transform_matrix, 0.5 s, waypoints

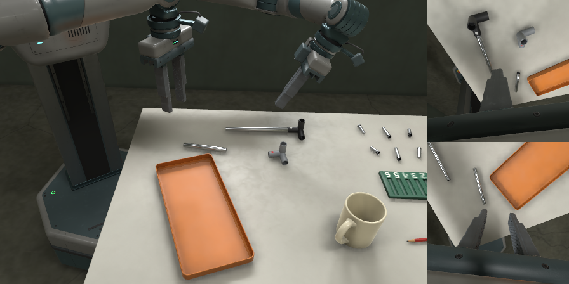R 510 158 178, 8 0 -100, 46 -89 3, 44. L 585 430 124, -23 -39 -89, 80 -59 6, 0. Camera 1165 -119 665, -65 38 -66, 51 86 0
right matrix: 0.886 0.457 0.075 0.510 0.458 -0.889 0.000 0.158 0.067 0.034 -0.997 0.178; gripper: 0.044
left matrix: 0.549 0.804 -0.228 0.585 0.703 -0.592 -0.394 0.430 -0.452 0.056 -0.891 0.124; gripper: 0.000

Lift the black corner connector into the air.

right matrix: 0.886 0.457 0.077 0.510 0.458 -0.889 0.002 0.158 0.069 0.034 -0.997 0.178
left matrix: 0.501 0.829 -0.249 0.578 0.739 -0.560 -0.375 0.456 -0.450 0.003 -0.893 0.091; gripper: 0.046
